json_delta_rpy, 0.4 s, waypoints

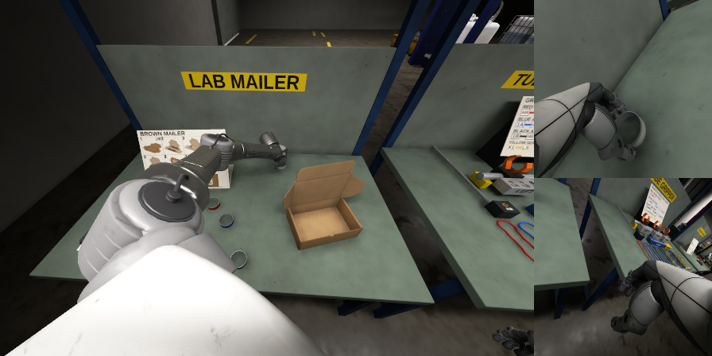R 488 -348 978, 0 0 -100, 100 -9 0, 50, tips 13 18 134, 25 84 136, 7 84 135, -11 84 131. L 754 548 869, 0 0 -100, -98 -17 0, 55, tips 11 -7 134, 25 -78 135, 6 -77 135, -11 -73 131. Base. Camera 114 56 1565, 51 48 -72, 69 -73 0

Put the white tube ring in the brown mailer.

{"right": {"position": {"x": 0.1, "y": 0.0, "z": 0.0}, "thumb": {"thumb_x": -0.3, "thumb_y": 0.3, "thumb_z": 0.0}, "index": {"index_x": -0.3, "index_y": -0.5, "index_z": -0.7}, "middle": {"middle_x": 0.0, "middle_y": -0.1, "middle_z": 0.0}, "ring": {"ring_x": 0.0, "ring_y": -0.1, "ring_z": 0.0}}, "left": {"position": {"x": -22.0, "y": -16.7, "z": 46.8}, "rotation": {"roll": 0.1, "pitch": 0.0, "yaw": -0.4}, "grip": 0.37, "thumb": {"thumb_x": 1.1, "thumb_y": -23.8, "thumb_z": -2.0}, "index": {"index_x": -1.0, "index_y": 14.9, "index_z": -3.0}, "middle": {"middle_x": 0.0, "middle_y": 9.0, "middle_z": -2.1}, "ring": {"ring_x": 0.0, "ring_y": 3.3, "ring_z": 0.0}}, "base": {"forward": 0.0, "left": 0.1, "turn_left": 0.0}}
